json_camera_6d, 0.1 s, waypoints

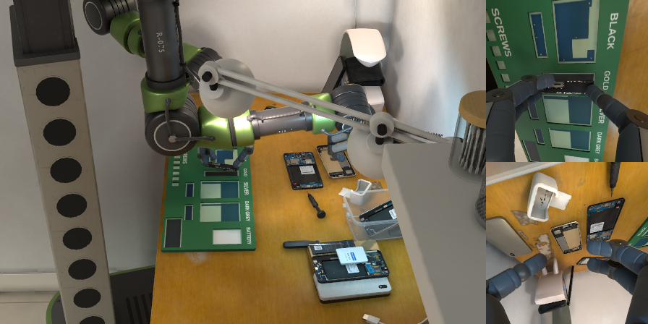R 245 -13 1650, -14 38 92, -99 -8 -12, 44, tips 0 -31 129, 12 29 131, -12 30 131. L -46 -5 1736, -15 80 58, 98 19 -1, 48, tips 0 33 145, 12 -24 145, -12 -39 147. Base. Camera 1054, 0 -81 -58
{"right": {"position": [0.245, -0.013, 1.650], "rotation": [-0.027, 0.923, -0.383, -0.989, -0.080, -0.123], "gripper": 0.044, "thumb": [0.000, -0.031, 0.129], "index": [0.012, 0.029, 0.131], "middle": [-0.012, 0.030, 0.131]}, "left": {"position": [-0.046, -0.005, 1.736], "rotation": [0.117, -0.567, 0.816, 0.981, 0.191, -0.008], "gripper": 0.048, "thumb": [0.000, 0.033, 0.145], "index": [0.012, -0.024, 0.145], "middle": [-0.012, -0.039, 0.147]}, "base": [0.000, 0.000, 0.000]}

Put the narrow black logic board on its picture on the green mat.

{"right": {"position": [0.245, -0.013, 1.650], "rotation": [-0.028, 0.924, -0.383, -0.989, -0.080, -0.123], "gripper": 0.044, "thumb": [0.000, -0.031, 0.129], "index": [0.012, 0.030, 0.130], "middle": [-0.012, 0.030, 0.130]}, "left": {"position": [-0.045, 0.008, 1.746], "rotation": [0.116, -0.565, 0.817, 0.981, 0.191, -0.007], "gripper": 0.033, "thumb": [0.000, 0.025, 0.144], "index": [0.012, -0.024, 0.146], "middle": [-0.012, -0.028, 0.145]}, "base": [0.000, 0.000, 0.000]}
